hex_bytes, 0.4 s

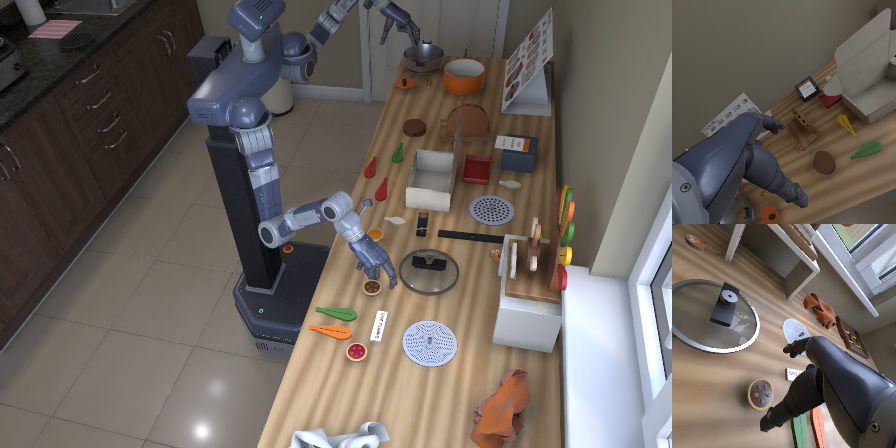R 19 1202 1031, -2 100 -9, 78 -4 -62, 96, tips 15 -12 123, 24 105 124, 6 106 125, -10 40 66, -21 39 60. L 150 897 1833, 0 100 0, -97 0 25, 96, tips 15 12 123, 24 -105 124, 6 -106 125, -10 -40 66, -22 -39 60. Base. Camera 1279, -5 69 72, 100 8 0

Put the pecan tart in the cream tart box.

7E374A8F08868D8847000800800800800800800800800800800800800800800800800800800800800800000800800800800800800800800800800800800800800800800800800
